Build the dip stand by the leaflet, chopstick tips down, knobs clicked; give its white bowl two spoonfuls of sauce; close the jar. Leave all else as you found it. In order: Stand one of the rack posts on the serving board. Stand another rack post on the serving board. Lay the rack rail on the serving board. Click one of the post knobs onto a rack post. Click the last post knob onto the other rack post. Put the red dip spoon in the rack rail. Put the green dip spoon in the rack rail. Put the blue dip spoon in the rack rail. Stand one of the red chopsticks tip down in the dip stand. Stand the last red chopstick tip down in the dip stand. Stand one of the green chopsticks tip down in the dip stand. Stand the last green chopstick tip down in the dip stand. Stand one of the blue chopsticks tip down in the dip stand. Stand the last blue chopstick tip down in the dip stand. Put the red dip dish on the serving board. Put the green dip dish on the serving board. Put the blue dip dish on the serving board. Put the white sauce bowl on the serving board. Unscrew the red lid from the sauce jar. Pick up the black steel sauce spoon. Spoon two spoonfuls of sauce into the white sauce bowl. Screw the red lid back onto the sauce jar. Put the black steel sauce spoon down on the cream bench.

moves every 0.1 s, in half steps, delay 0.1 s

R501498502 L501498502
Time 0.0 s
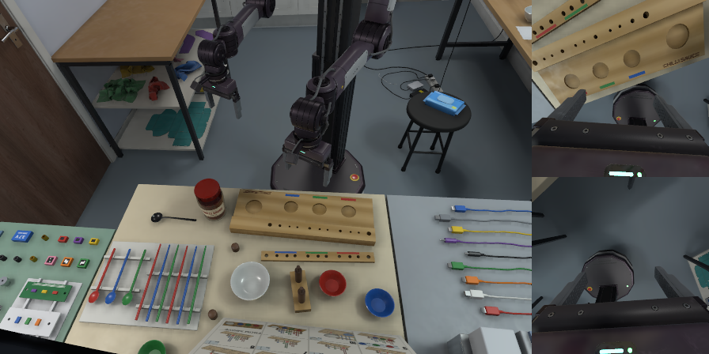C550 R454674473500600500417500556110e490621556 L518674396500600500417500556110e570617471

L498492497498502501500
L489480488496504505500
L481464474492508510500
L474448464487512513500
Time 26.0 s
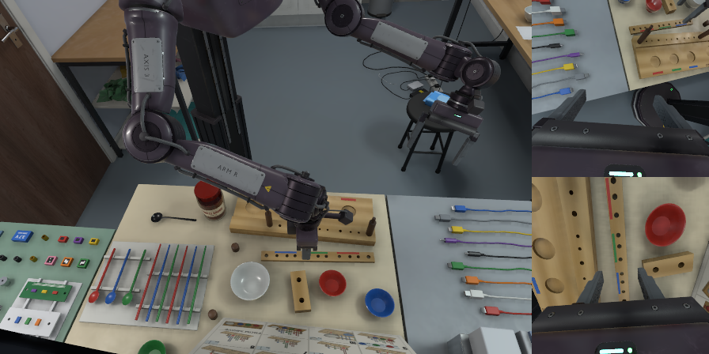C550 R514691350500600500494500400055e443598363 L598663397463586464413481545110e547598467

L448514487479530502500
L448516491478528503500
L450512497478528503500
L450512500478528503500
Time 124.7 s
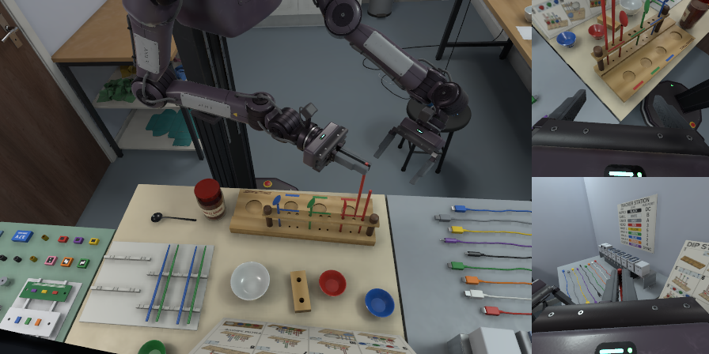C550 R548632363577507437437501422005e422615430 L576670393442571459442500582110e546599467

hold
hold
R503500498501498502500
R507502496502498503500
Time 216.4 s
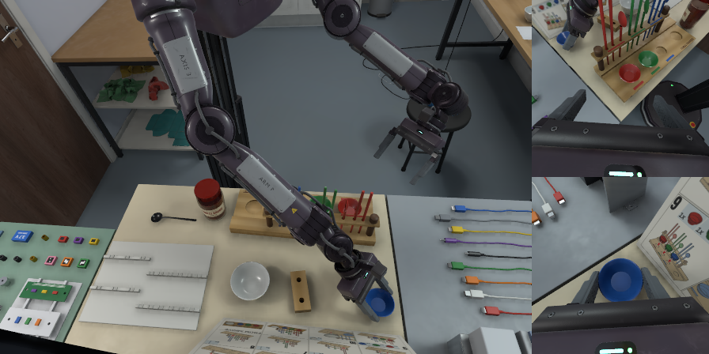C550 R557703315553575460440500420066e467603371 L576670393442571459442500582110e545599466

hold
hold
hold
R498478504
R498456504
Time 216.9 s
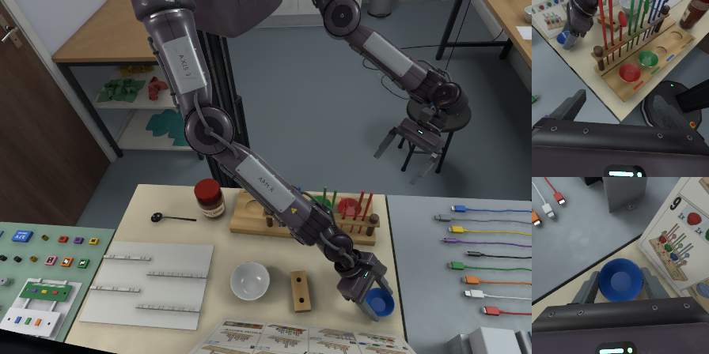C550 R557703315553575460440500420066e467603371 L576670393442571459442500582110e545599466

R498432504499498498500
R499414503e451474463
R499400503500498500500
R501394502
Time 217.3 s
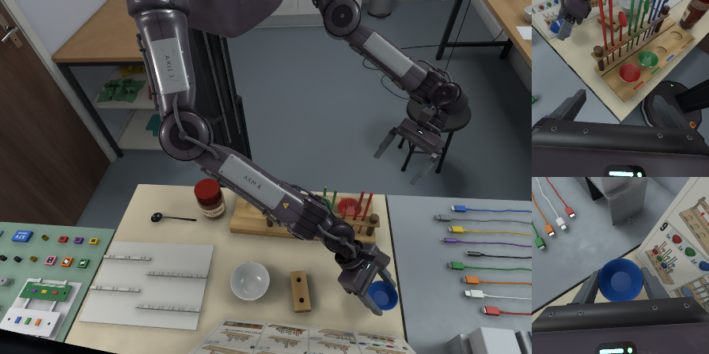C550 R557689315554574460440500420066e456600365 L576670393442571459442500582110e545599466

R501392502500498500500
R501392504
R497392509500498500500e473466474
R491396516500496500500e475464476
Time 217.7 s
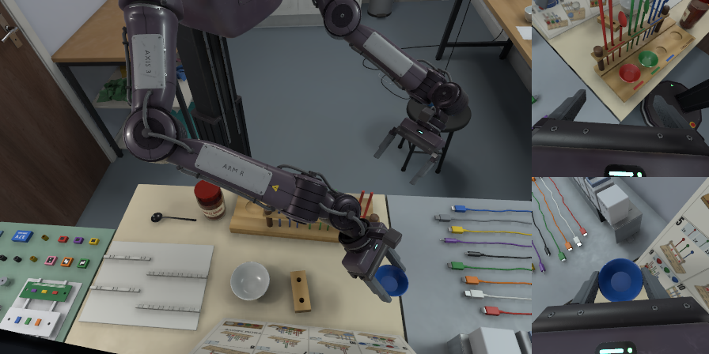C550 R557666315554574461441500419066e446593358 L576670393442571459442500582110e545599466

R481400529500496500500e468468481
R472408545500496500500e464470485
R462426561500496500500e457470490
R453442574500496500500
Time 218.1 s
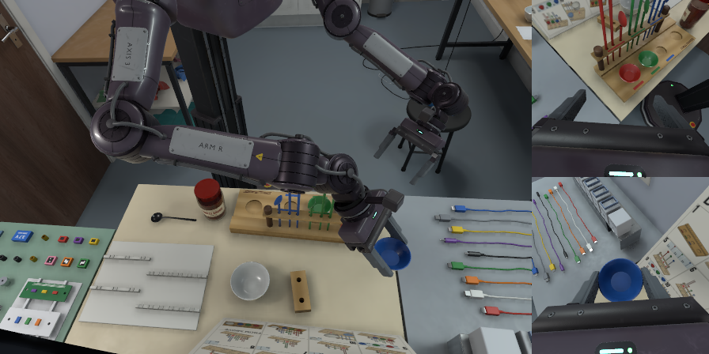C550 R554647320555574462443500418066e437585354 L576670393442571459442500582110e545599466

R447462583500494500500
R445478587502494499500
R442492589503494501500
R440498590501494502500
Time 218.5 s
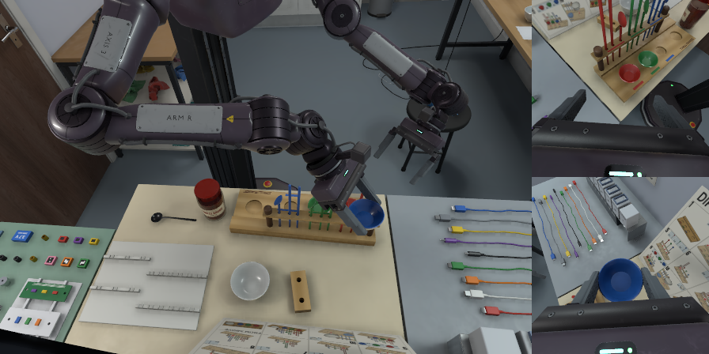C550 R542636338557574464447500415066e425577353 L576670393442571459442500582110e545599466

R440500590500494500500
R442500589500494500500
R443500591500494500500
R443502591500494500500
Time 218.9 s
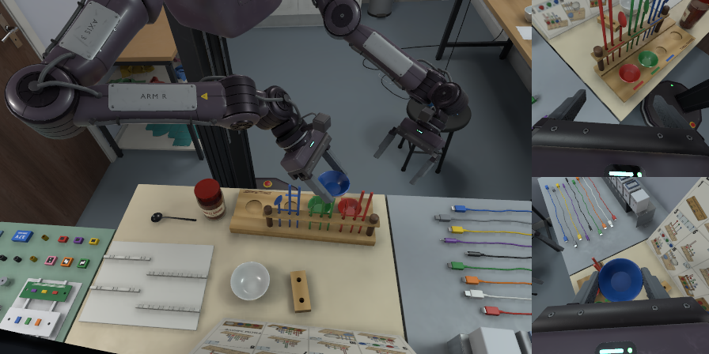C550 R530636355558574467450500413066e415567353 L576670393442571459442500582110e545599466

R445510587500494500500
R447520583500494500500
R453538574499496498500
R457554565499496498500
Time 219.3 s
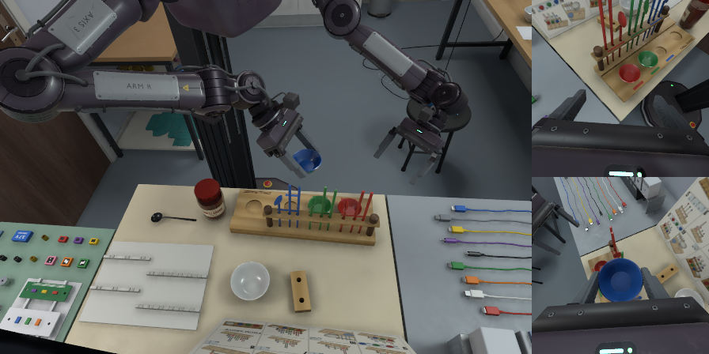C550 R517638376559575470455500411066e410562355 L576670393442571459442500582110e545599466

R464574550
R477590537499496498500e500568533
R487598523e509558528
R495600511500498500500
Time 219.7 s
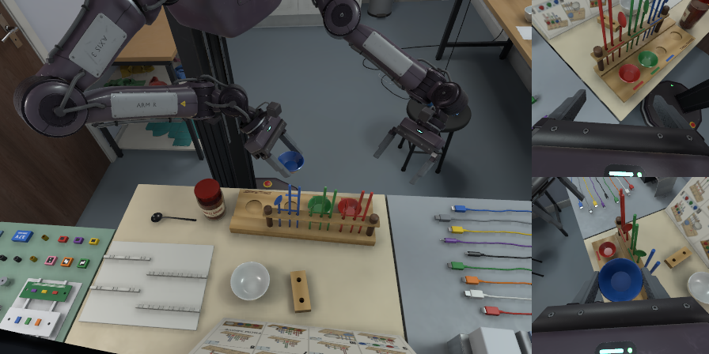C550 R509654387560575472457500410066e408577362 L575670393442571459442500582110e545599466

R499604506500498500500
R498604504500498500500
R498594504
R498584504500498500500
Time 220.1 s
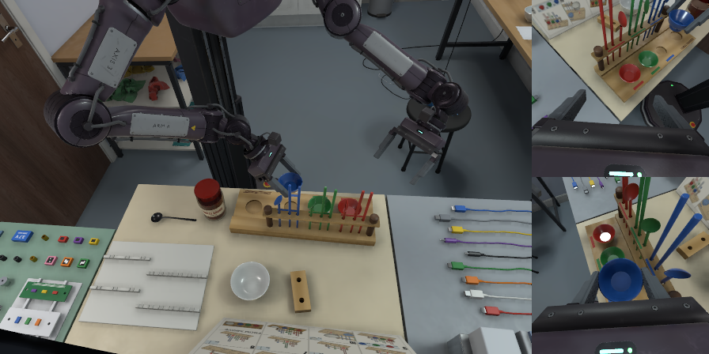C550 R508677388561574473459500409066e410588369 L576670393442571459442500582110e545599466

R498566504
R499546503
R499530503
R499518503
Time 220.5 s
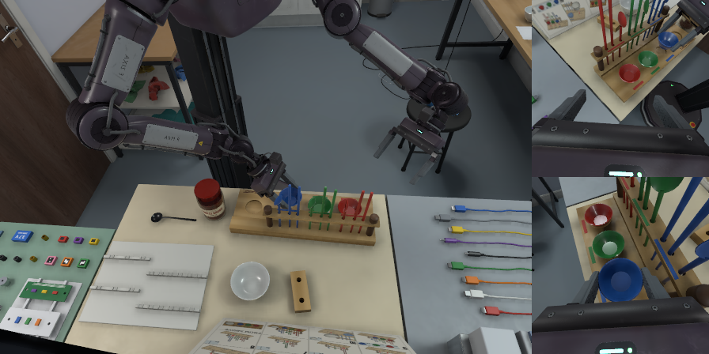C550 R508693388562574473460500409066e413596374 L576670393442571459442500582110e545599466

R499510503
hold
R498498501
hold
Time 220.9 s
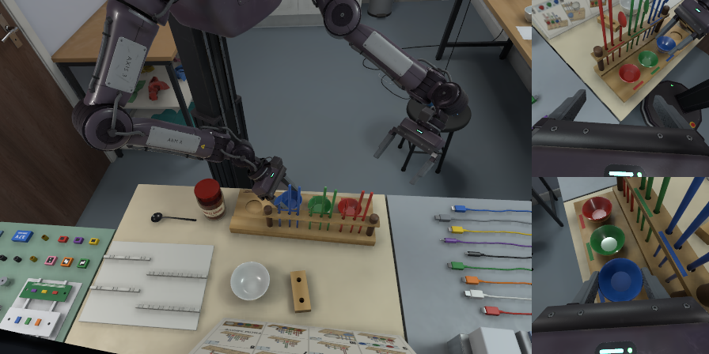C550 R508696388561574473460501409066e414597375 L576670393442571459442500582110e545599466

hold
hold
hold
R501500502
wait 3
R497502502499500503500
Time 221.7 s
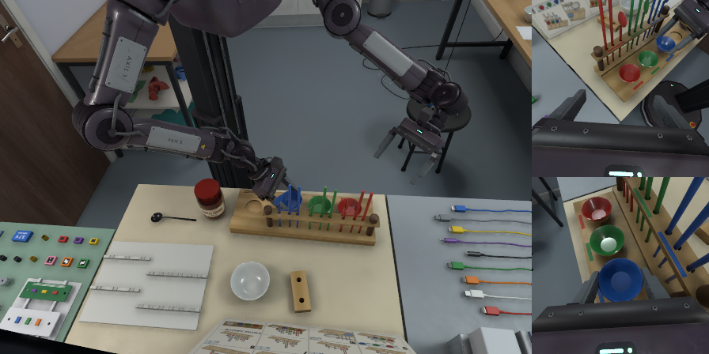C550 R508696388561574473460500409066e414597375 L576670393442571459442500582110e545599466

R497506502
R497508502499500503500
R499512503
R499512503
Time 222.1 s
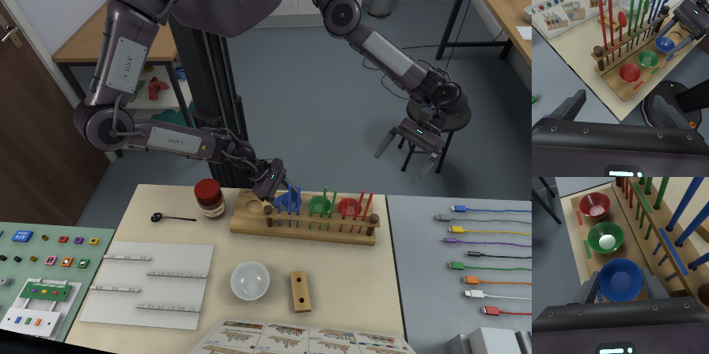C550 R508698388560575473460499409066e414598376 L576670393442571459442500582110e545599466

R499510503
R499506503
hold
hold
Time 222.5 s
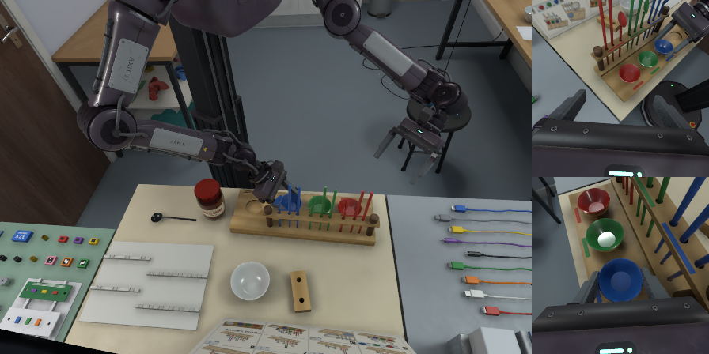C550 R508700388560575473460500409066e415599377 L575670393442571459442500582110e545599466

R499500503500500500512
hold
hold
hold
hold
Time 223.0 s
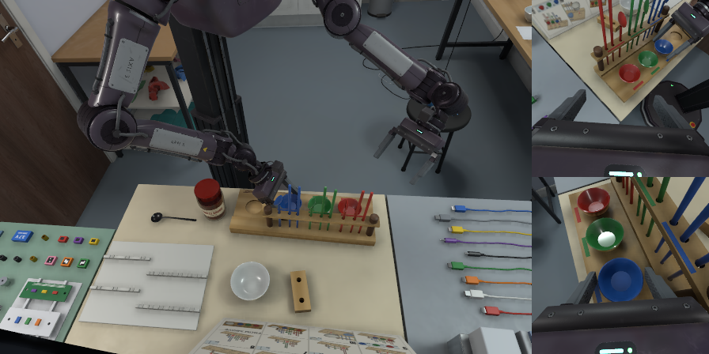C550 R508700388560575473460500409078e415599377 L576670393442571459442500582110e545599466

hold
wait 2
R486482507
R474466515e485478484
R467452522e481472482
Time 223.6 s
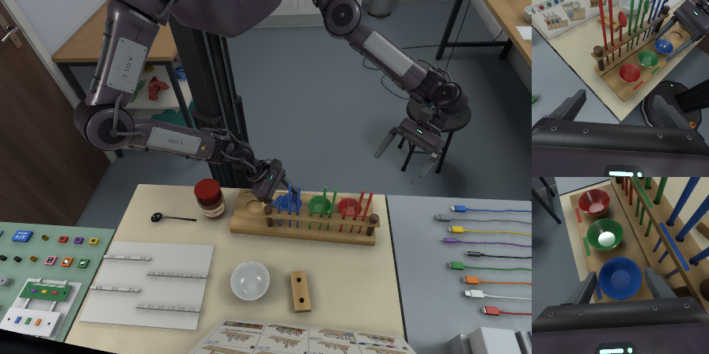C550 R506697389560576473460500409078e414598376 L576670393442571459442500582110e545599466

R467442527498500501532
R475426538501498504500
R485414543502498506500
R482416524502496511500
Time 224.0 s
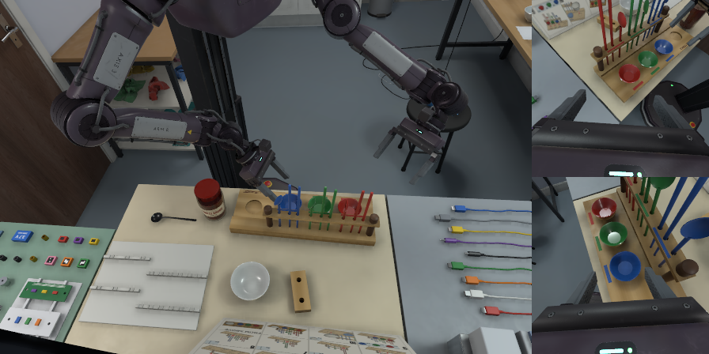C550 R500683395558577474460499408078e409591372 L575670393442571459442500582110e545599466

R472428494504496514500
R463456452506496516500
R455484422507494517500
R451498405508494519500
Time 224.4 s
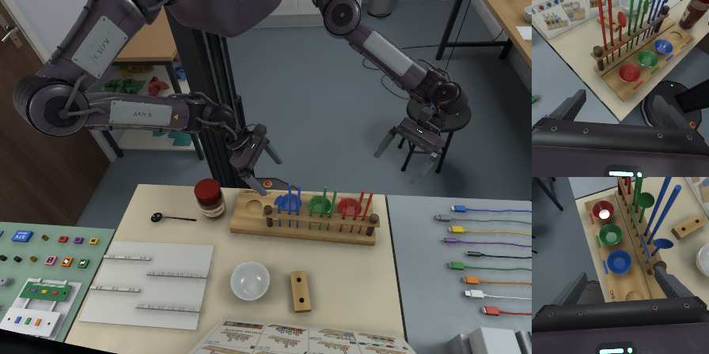C550 R493671390551584479464498407110e406576363 L576670393442571459442500582110e545599466

R450500403508494519500
R452502402507494517500
R454504401507496517500
R458510401506496516500
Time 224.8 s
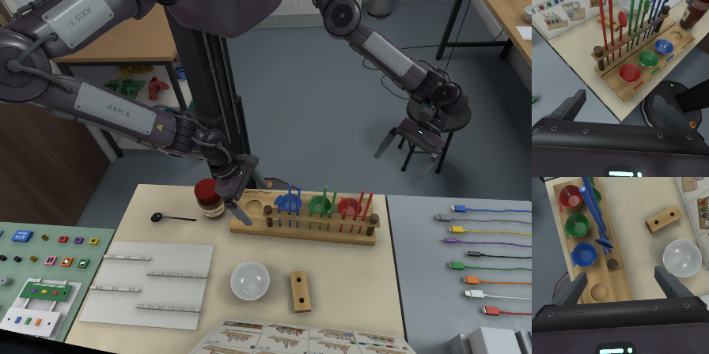C550 R483671368540591486468499405110e408553354 L576670393442571459442500582110e545599466

R462514400503496512500
R469520398504498509500
R472524401503498508500
R480528412502498506500
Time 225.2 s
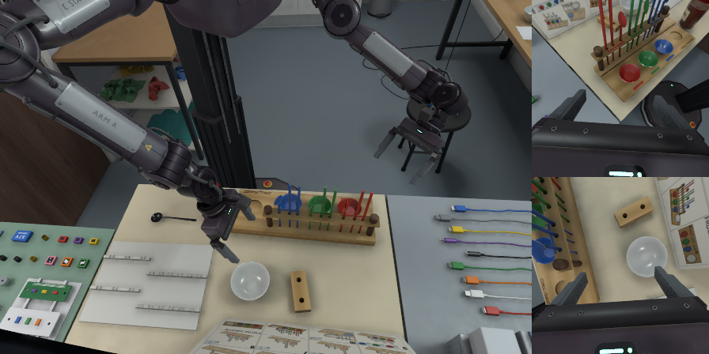C550 R475675345532594490470500405110e409547353 L576670393442571459442500582110e545599466

R489534428
R498534458499500503500
R504530485
R504518499
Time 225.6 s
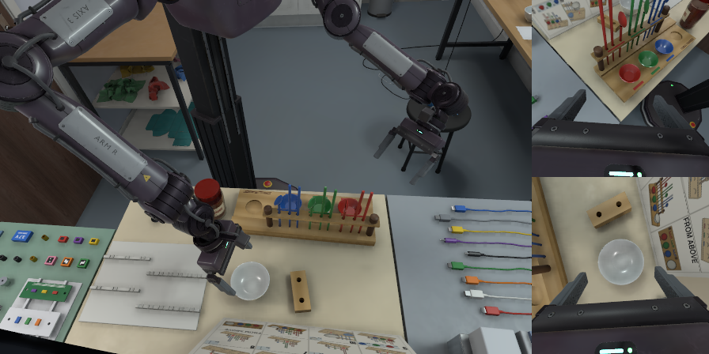C550 R474683332530595491471500404110e409555354 L576670393442571459442500582110e545599466

hold
hold
hold
R503518501
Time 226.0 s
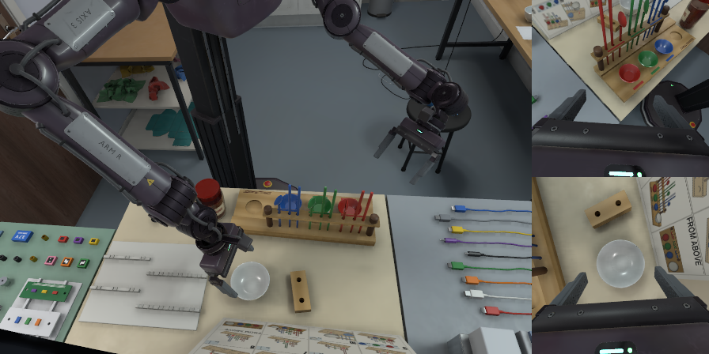C550 R474684332529595490471499404110e410558354 L576670393442571459442500582110e545599466

R511538498
R515550497502500499500
R515552497
R513542501
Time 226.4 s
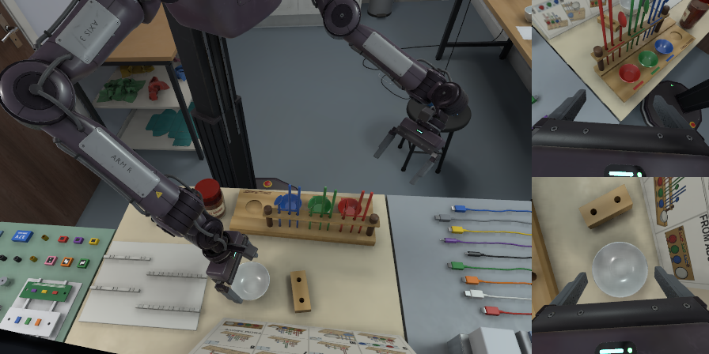C550 R476693331530595491471500404110e411566355 L576670393442571459442500582110e545599466

R508526502
R503512501
hold
hold
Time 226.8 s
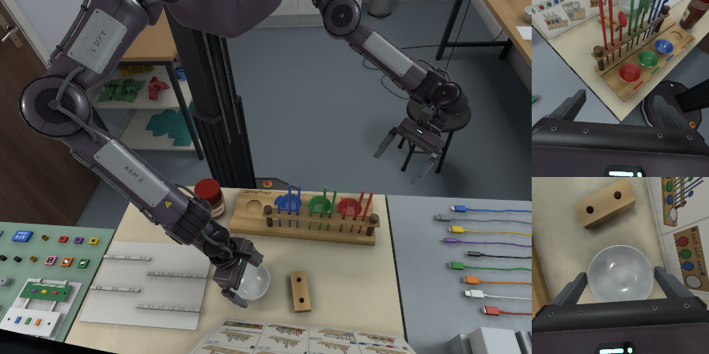C550 R478699330530595491471500404110e414574357 L576670393442571459442500582110e545599466

R499496503498500501486
hold
hold
hold
R499498503500500500494
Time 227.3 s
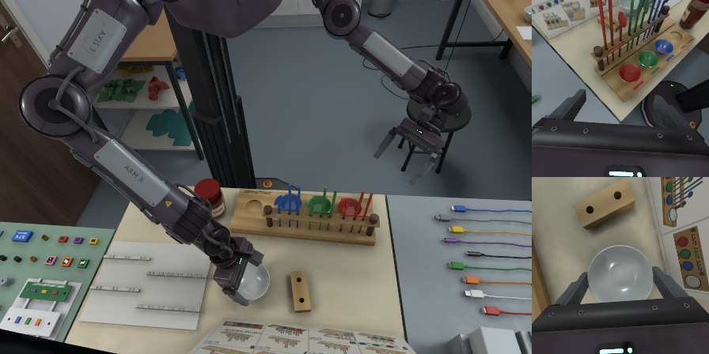C550 R478699330529595491471500404099e414574357 L576670393442571459442500582110e545599466

hold
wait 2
R499478503
R499454506
R498430516
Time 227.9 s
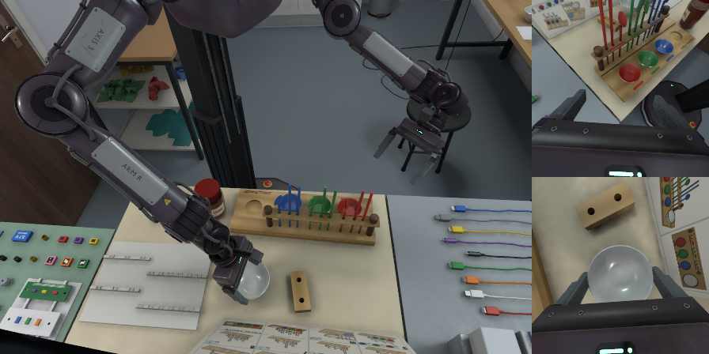C550 R478696330529595491471500404099e413572356 L576670393442571459442500582110e545599466

R500414529
R500402536
R500400543502502499500
R500408558502504499500
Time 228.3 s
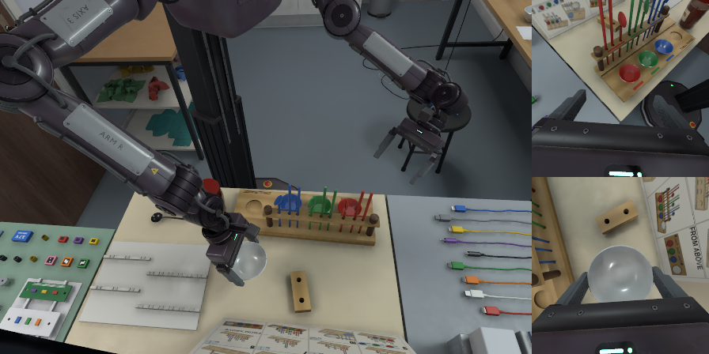C550 R478677336529595490470499404099e410555354 L576670393442571459442500582110e545599466

R502420571500504500500
R501442588500504500500
R500462601500506500500
R499482606500506500500
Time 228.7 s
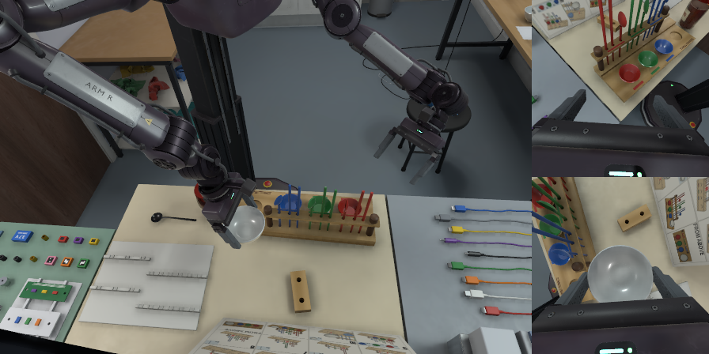C550 R479662353529595490467500406099e410537353 L576670393442571459442500582110e545599466

R500500605500506500500
R502522604502506499500
R500544598502506499500
R499566582
